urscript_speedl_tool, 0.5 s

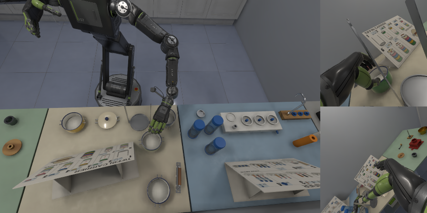R -431 431 609, 75 23 -62, -65 18 -73, 96, tips 15 -12 123, 21 106 124, 4 106 125, -13 107 122, -28 104 102. L 13 818 317, -32 81 -50, 24 58 78, 39, tips 15 -20 124, 21 -74 125, 4 -74 125, -12 -74 122, -28 -76 109. Base. Camera 1764, 6 87 48, 100 -7 0

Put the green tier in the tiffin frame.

speedl(in_tool([0.000, 0.000, 0.000, 0.00, 0.00, 0.00]), a=5) # right
rq_move(0) # right
set_thumb([0.000, 0.000, 0.000]) # right
set_index([0.000, 0.000, 0.000]) # right
set_middle([0.000, 0.000, 0.000]) # right
set_ring([0.000, 0.000, 0.000]) # right
set_little([0.000, 0.000, 0.000]) # right
speedl(in_tool([-0.011, 0.040, 0.066, 0.00, 0.00, 0.00]), a=5) # left
rq_move(180) # left
set_thumb([0.000, -0.017, -0.002]) # left
set_index([0.000, 0.011, -0.001]) # left
set_middle([0.000, 0.005, 0.000]) # left
set_ring([0.000, 0.000, 0.000]) # left
set_little([0.000, 0.000, 0.000]) # left
set_base([0.000, 0.000, 0.000])
